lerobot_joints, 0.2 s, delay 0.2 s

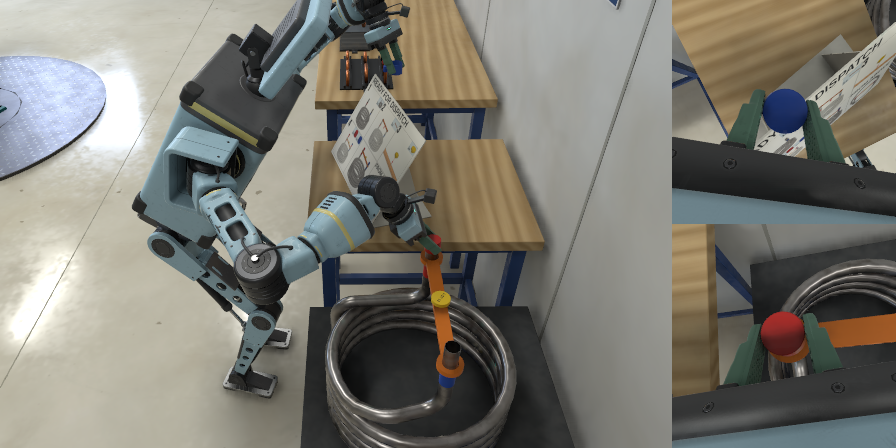R joints 109 56 -68 111 -118 72 39, 615 -254 147, 62 16 -76, 26 -97 1, 37. L joints 152 64 -78 115 -74 94 31, 458 275 340, 43 -20 -88, -44 -90 0, 37. Torso joints 339. Base. Camera 598 -1258 1027, -16 75 -64, 98 19 -2
{"right_j1.pos": 109.3, "right_j2.pos": 55.7, "right_j3.pos": -68.2, "right_j4.pos": 110.7, "right_j5.pos": -117.7, "right_j6.pos": 71.6, "right_j7.pos": 39.5, "right_grip.pos": 34, "left_j1.pos": 152.2, "left_j2.pos": 63.6, "left_j3.pos": -77.6, "left_j4.pos": 115.4, "left_j5.pos": -73.8, "left_j6.pos": 94.5, "left_j7.pos": 31.1, "left_grip.pos": 34, "t1.pos": 339.0, "forward.pos": 0.0, "left.pos": 0.0, "turn_left.pos": 0.0}

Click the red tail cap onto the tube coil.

{"right_j1.pos": 108.3, "right_j2.pos": 55.5, "right_j3.pos": -68.8, "right_j4.pos": 110.3, "right_j5.pos": -118.4, "right_j6.pos": 71.0, "right_j7.pos": 39.4, "right_grip.pos": 25, "left_j1.pos": 152.1, "left_j2.pos": 63.3, "left_j3.pos": -77.7, "left_j4.pos": 115.2, "left_j5.pos": -73.9, "left_j6.pos": 94.5, "left_j7.pos": 31.1, "left_grip.pos": 25, "t1.pos": 338.6, "forward.pos": -0.1, "left.pos": -0.3, "turn_left.pos": 0.0}
